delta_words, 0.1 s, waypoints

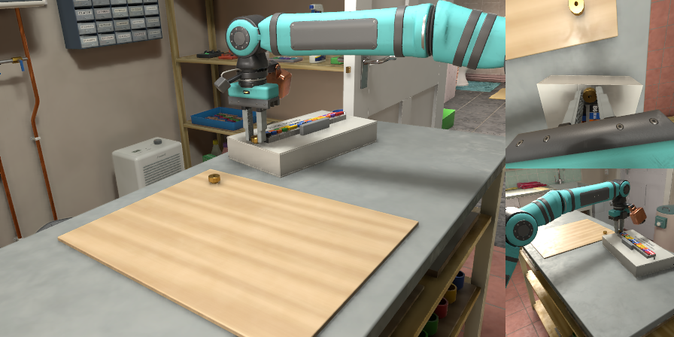R -10 302 1012, 0 100 0, -80 0 60, 24. Base. Camera 377, -2 35 94, 100 6 0

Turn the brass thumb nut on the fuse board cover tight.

R left 1 away 1 cw 20 close 6 B500500500
